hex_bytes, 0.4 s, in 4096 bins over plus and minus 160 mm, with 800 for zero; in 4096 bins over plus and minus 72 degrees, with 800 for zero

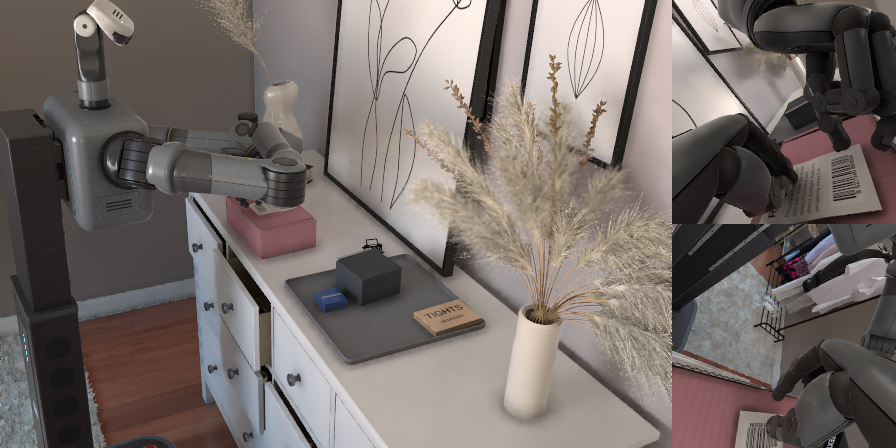R -203 844 1802, 4 91 42, -100 3 3, 6, tips 17 30 124, 25 62 125, 6 44 75, -13 40 67. L -134 862 1856, 23 91 -34, -72 39 57, 0, tips 16 -48 120, 24 -53 124, 6 -52 124, -13 -51 121. Base. Camera 1922, 1 45 89, 100 -3 0

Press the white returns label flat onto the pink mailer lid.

99E63975E8EB7A574DF048008008008008008008008008008008008008047F17F0800800800FFF7D291588F80774D85A8007A4833800800800800800801
